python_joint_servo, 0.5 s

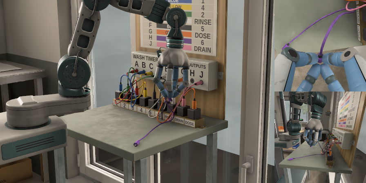R joints 20 12 11 102 20 71 7, 468 -278 148, -15 -4 -99, 53 -84 -5, 9, tips 0 -18 156, 17 0 156, 0 10 153, -9 0 153. Torso joints 576. Base. Camera -643 -1367 523, 64 73 -23, 75 -66 -2
arm.servo_j([0.351, 0.208, 0.200, 1.789, 0.351, 1.245, 0.119])
arm.gripper.move(0.009)
arm.move_thumb(0.000, -0.018, 0.156)
arm.move_index(0.017, 0.000, 0.156)
arm.move_middle(0.000, 0.010, 0.153)
arm.move_ring(-0.009, 0.000, 0.153)
torso.move(0.576)
base.move(0.000, 0.000, 0.000)

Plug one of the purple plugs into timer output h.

arm.servo_j([0.404, 0.236, 0.034, 1.906, -0.199, 1.023, -0.077])
arm.gripper.move(0.000)
arm.move_thumb(0.000, -0.007, 0.150)
arm.move_index(-0.002, 0.000, 0.145)
arm.move_middle(0.000, -0.002, 0.146)
arm.move_ring(0.003, 0.000, 0.146)
